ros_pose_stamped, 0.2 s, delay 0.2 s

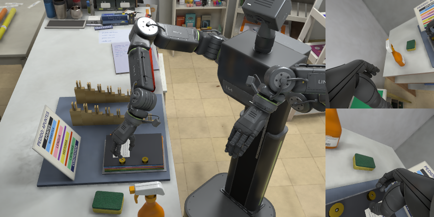R 609 -113 98, 0 0 -100, 100 0 0, 33, tips 13 17 104, 20 62 105, 5 62 105, -8 34 55, -18 33 49. L 444 222 306, 0 0 -100, -100 0 0, 81, tips 13 10 103, 18 -89 104, 3 -90 105, -11 -90 102, -24 -88 86. Base. Camera 1039 564 990, -50 -56 -66, -75 66 1
right_pose: {position: {x: 0.6086, y: -0.1135, z: 0.0980}, orientation: {x: 0.708, y: 0.706, z: 0.003, w: 0.000}}
right_gripper: {position: 0.0329}
right_thumb: {thumb_x: 0.0125, thumb_y: 0.0168, thumb_z: 0.1038}
right_index: {index_x: 0.0199, index_y: 0.0623, index_z: 0.1048}
right_middle: {middle_x: 0.0049, middle_y: 0.0624, middle_z: 0.1051}
right_ring: {ring_x: -0.0081, ring_y: 0.0341, ring_z: 0.0547}
right_little: {little_x: -0.0181, little_y: 0.0331, little_z: 0.0494}
left_pose: {position: {x: 0.4437, y: 0.2221, z: 0.3058}, orientation: {x: 0.707, y: -0.707, z: 0.000, w: 0.001}}
left_gripper: {position: 0.0806}
left_thumb: {thumb_x: 0.0126, thumb_y: 0.0103, thumb_z: 0.1033}
left_index: {index_x: 0.0178, index_y: -0.0890, index_z: 0.1043}
left_middle: {middle_x: 0.0034, middle_y: -0.0895, middle_z: 0.1052}
left_ring: {ring_x: -0.0106, ring_y: -0.0901, ring_z: 0.1021}
left_little: {little_x: -0.0237, little_y: -0.0879, little_z: 0.0857}
base: {forward: 0.0000, left: 0.0000, turn_left: 0.000}

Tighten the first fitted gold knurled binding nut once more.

right_pose: {position: {x: 0.5343, y: -0.0798, z: 0.1686}, orientation: {x: 0.708, y: 0.706, z: 0.002, w: 0.000}}
right_gripper: {position: 0.0332}
right_thumb: {thumb_x: 0.0126, thumb_y: 0.0166, thumb_z: 0.1038}
right_index: {index_x: 0.0199, index_y: 0.0624, index_z: 0.1048}
right_middle: {middle_x: 0.0049, middle_y: 0.0622, middle_z: 0.1051}
right_ring: {ring_x: -0.0081, ring_y: 0.0340, ring_z: 0.0556}
right_little: {little_x: -0.0180, little_y: 0.0331, little_z: 0.0494}
left_pose: {position: {x: 0.4433, y: 0.2223, z: 0.3060}, orientation: {x: 0.707, y: -0.707, z: 0.000, w: 0.001}}
